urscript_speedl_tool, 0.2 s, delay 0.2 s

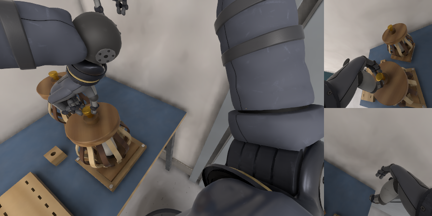R -149 116 497, 0 100 0, 54 0 84, 58, tips 15 10 125, 24 83 126, 6 84 126, -10 40 66, -22 39 59. L -205 285 258, -1 100 0, 99 0 -12, 20, tips 16 -28 124, 24 -64 125, 6 -62 125, -10 -40 59, -21 -40 53. Base. Camera 569, 0 73 68, 100 0 0

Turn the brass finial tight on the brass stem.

speedl(in_tool([0.000, 0.000, 0.000, 0.00, 0.00, 0.00]), a=5) # right
rq_move(99) # right
set_thumb([0.000, 0.000, 0.000]) # right
set_index([0.000, 0.000, 0.000]) # right
set_middle([0.000, 0.000, 0.000]) # right
set_ring([0.000, 0.000, 0.000]) # right
set_little([0.000, 0.000, 0.000]) # right
speedl(in_tool([-0.001, 0.002, 0.000, 0.00, 0.01, 2.03]), a=5) # left
rq_move(242) # left
set_thumb([0.000, 0.000, 0.000]) # left
set_index([0.000, 0.000, 0.000]) # left
set_middle([0.000, 0.000, 0.000]) # left
set_ring([0.000, -0.004, -0.006]) # left
set_little([0.000, 0.000, 0.000]) # left
set_base([0.000, 0.000, 0.00])
